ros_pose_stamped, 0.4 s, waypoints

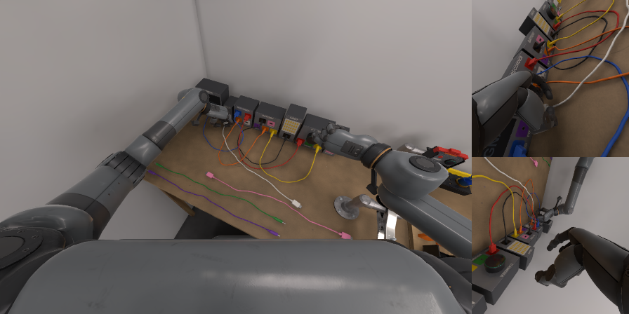R 448 -296 1046, 91 -19 -38, 21 98 2, 29, tips 25 14 124, 27 85 125, 6 35 77, -12 33 68. L 666 64 843, 16 -5 -99, -17 98 -8, 5, tips 17 -31 108, 25 -62 109, 6 -44 75, -13 -40 67. Base. Head 0 58. Camera 119 -1 1427, 53 0 -85, 0 -100 0
right_pose: {position: {x: 0.4478, y: -0.2963, z: 1.0463}, orientation: {x: 0.094, y: 0.824, z: -0.051, w: 0.556}}
right_gripper: {position: 0.0290}
right_thumb: {thumb_x: 0.0249, thumb_y: 0.0142, thumb_z: 0.1238}
right_index: {index_x: 0.0270, index_y: 0.0845, index_z: 0.1251}
right_middle: {middle_x: 0.0056, middle_y: 0.0349, middle_z: 0.0767}
right_ring: {ring_x: -0.0124, ring_y: 0.0329, ring_z: 0.0680}
left_pose: {position: {x: 0.6660, y: 0.0641, z: 0.8435}, orientation: {x: -0.090, y: 0.992, z: -0.033, w: 0.078}}
left_gripper: {position: 0.0052}
left_thumb: {thumb_x: 0.0174, thumb_y: -0.0311, thumb_z: 0.1078}
left_index: {index_x: 0.0253, index_y: -0.0617, index_z: 0.1090}
left_middle: {middle_x: 0.0056, middle_y: -0.0439, middle_z: 0.0751}
left_ring: {ring_x: -0.0131, ring_y: -0.0401, ring_z: 0.0669}
base: {forward: 0.0000, left: 0.0000, turn_left: 0.000}
head: {pan: -0.001, tilt: 1.014}

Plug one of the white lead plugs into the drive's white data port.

right_pose: {position: {x: 0.4478, y: -0.2981, z: 1.0459}, orientation: {x: 0.096, y: 0.824, z: -0.053, w: 0.556}}
right_gripper: {position: 0.0288}
right_thumb: {thumb_x: 0.0249, thumb_y: 0.0146, thumb_z: 0.1239}
right_index: {index_x: 0.0269, index_y: 0.0847, index_z: 0.1251}
right_middle: {middle_x: 0.0056, middle_y: 0.0351, middle_z: 0.0768}
right_ring: {ring_x: -0.0126, ring_y: 0.0333, ring_z: 0.0675}
left_pose: {position: {x: 0.6652, y: 0.0634, z: 0.8389}, orientation: {x: -0.087, y: 0.993, z: -0.033, w: 0.078}}
left_gripper: {position: 0.0046}
left_thumb: {thumb_x: 0.0172, thumb_y: -0.0306, thumb_z: 0.1076}
left_index: {index_x: 0.0252, index_y: -0.0618, index_z: 0.1090}
left_middle: {middle_x: 0.0056, middle_y: -0.0439, middle_z: 0.0747}
left_ring: {ring_x: -0.0131, ring_y: -0.0401, ring_z: 0.0666}
